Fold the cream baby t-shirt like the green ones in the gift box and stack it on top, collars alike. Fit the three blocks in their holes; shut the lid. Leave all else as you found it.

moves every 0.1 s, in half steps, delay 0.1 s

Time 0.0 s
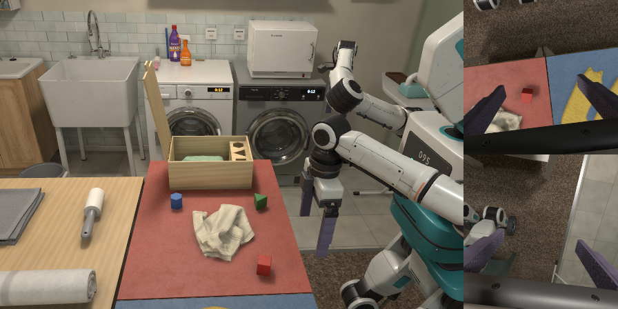C530 R600643574500600500489500599128e584592503 L552647414500600500511500401128e607591364

hold
B502500496
B508500484
B516500469
R498502502 L496502502 B523499455
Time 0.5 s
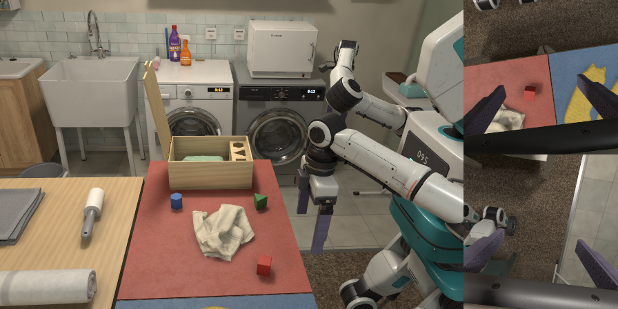C530 R602643576500600500492500600128e583592504 L549646417500600500508500400128e603591365

L496502504 B529498444
B533498435
R500500502 B535498431
B535498430
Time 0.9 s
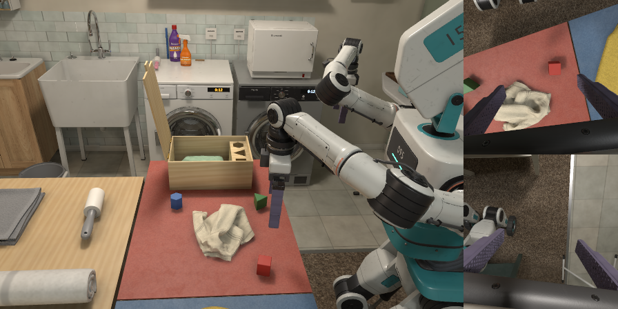C530 R609643586500600500510500599128e578592518 L528647440500600500490500401128e575591377

R502500500 B534498434
B530498441
B525498451
B518499463
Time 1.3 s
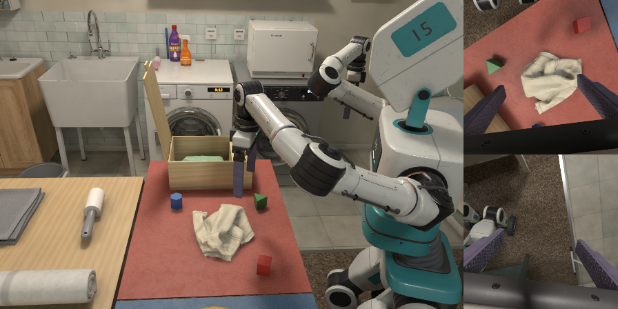C530 R619643596500600500529500596128e575592535 L511647468500600500471500404128e544591398

R500500500 L502498498 B511500478
B505500494
R498498498 L502498496 B506500512
B511500526
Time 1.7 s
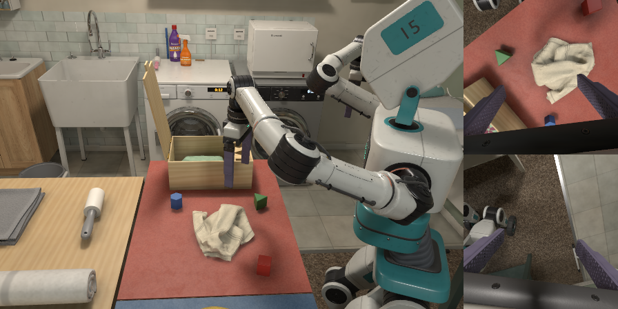C530 R621643598500600500534500594128e575592542 L507647476500600500466500406128e534591408

R496500498 L496502498 B515501529
B511501519
R502500500
B500500501
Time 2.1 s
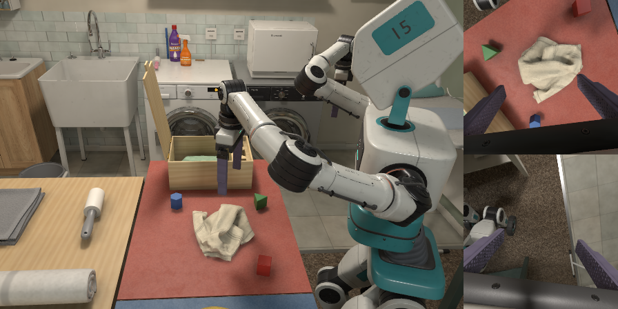C530 R607643598501600500527500596128e565592538 L502647468500600500472500404128e534591401

B501499502
B502499504
B503500506
B504501507
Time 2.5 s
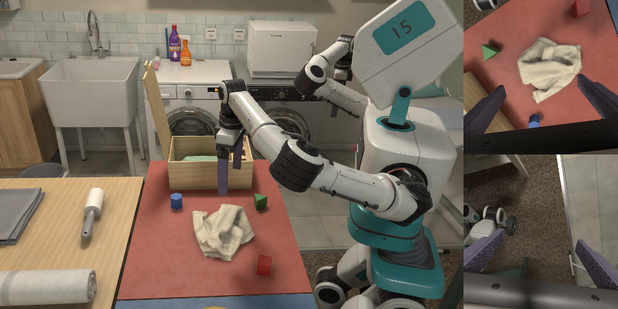C530 R606643599500600500527500596128e564592538 L502647468500600500473500404128e534591401

B505500509
B505500510
B506500511
B507500512
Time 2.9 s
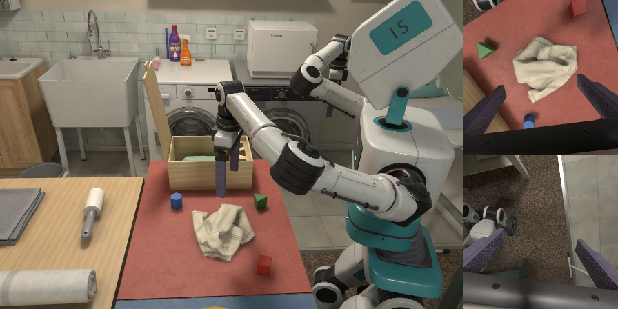C530 R601643598500600500524500597128e561592537 L500647465500600500476500403128e534591399

B507500514
B507500515
B508500515
B508500516
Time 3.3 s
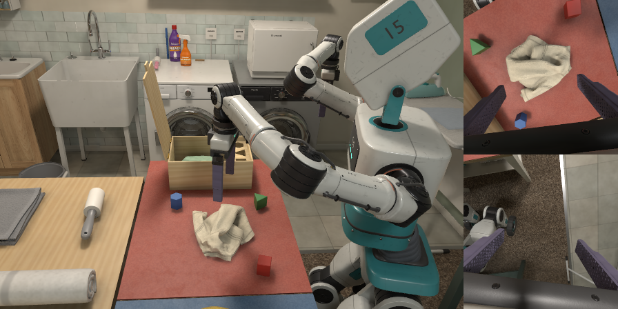C530 R592643598500600500520500598128e555592535 L498647460500600500480500402128e534591396

B509500517
B509500517
B509500517
B509501517
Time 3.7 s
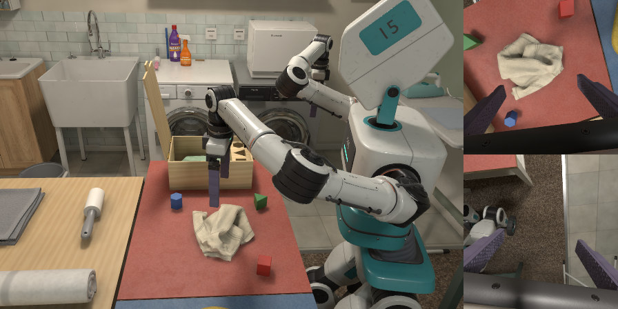C530 R582643596500600500515500599128e549592532 L495647454500600500485500401128e535591392

B509501517
B509500517
B509500517
B509500517
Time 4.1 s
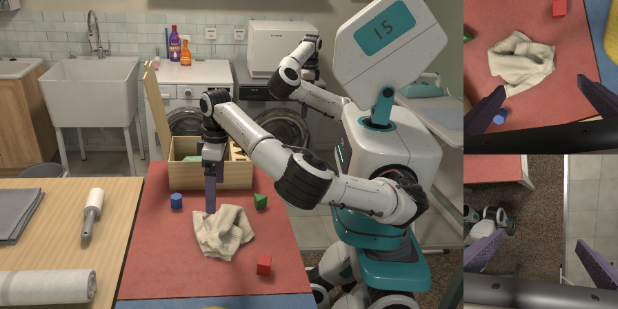C530 R572643594500600500510500600128e542592528 L492647447500600500490500400128e535591388

B508500517
B508500516
B508500515
B507500514
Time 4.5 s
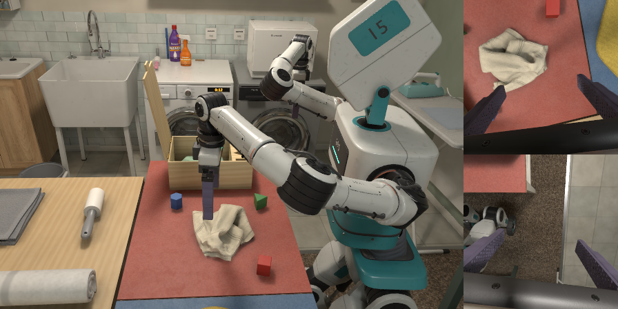C530 R562643592500600500504500600128e535592525 L490647441500600500495500400128e536591384

B506500513
B506500512
B506500510
B505500509
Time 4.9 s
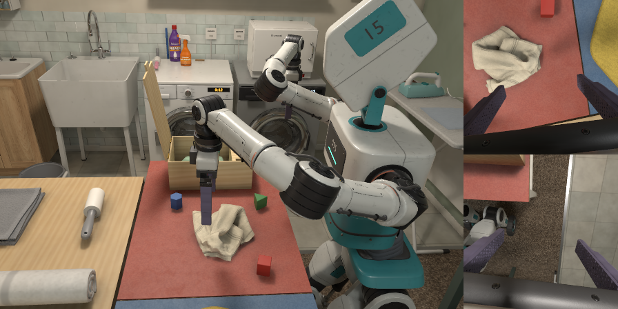C530 R555643590500600500501500600128e531592521 L489647437500600500499500400128e537591381

B504500508
B504500507
B503500506
B502500504
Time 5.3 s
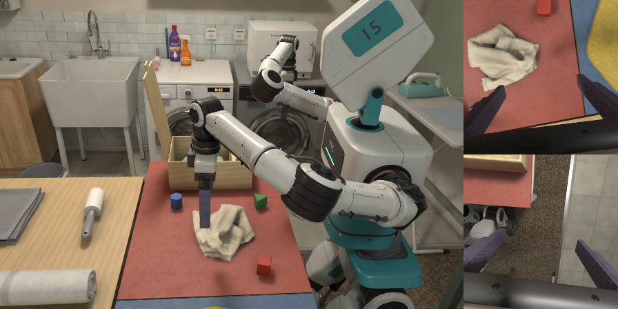C530 R550643589500600500498500600128e527592519 L488647434500600500502500400128e538591379

B501500502
hold
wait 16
R525488514503502484460
R552478526504502470460
